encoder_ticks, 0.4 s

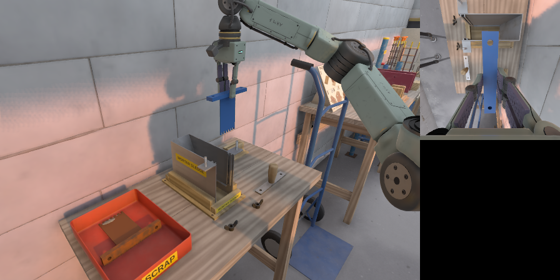R joints 46 115 -71 78 -68 112 -49, 743 -22 325, 0 0 -100, 100 0 1, 25. Torso joints 617. Base. Camera 252 545 527, 64 -63 -45, -70 -71 0
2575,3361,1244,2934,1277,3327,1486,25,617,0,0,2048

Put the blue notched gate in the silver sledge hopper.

2527,3380,1264,3037,1341,3299,1648,15,617,0,0,2048
